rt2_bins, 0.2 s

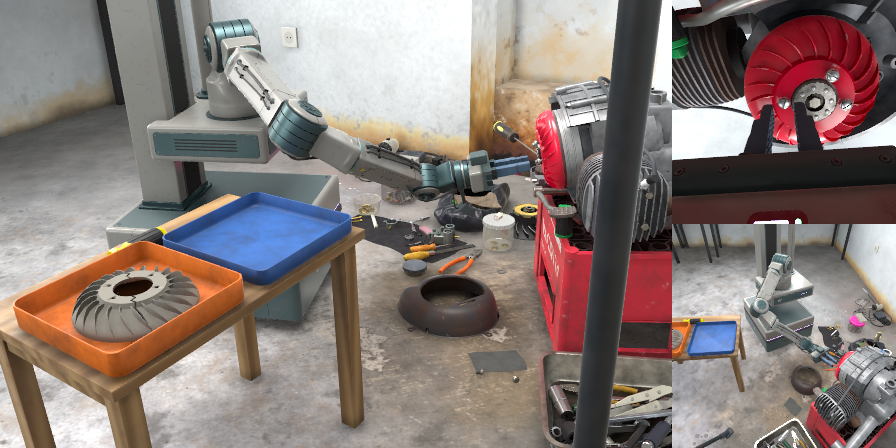R 743 -47 391, 97 13 18, -14 99 5, 21. Base. Camera 746 -1589 952, -25 87 -42, 97 25 -6

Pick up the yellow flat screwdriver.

0 103 120 127 130 134 123 170 128 128 128
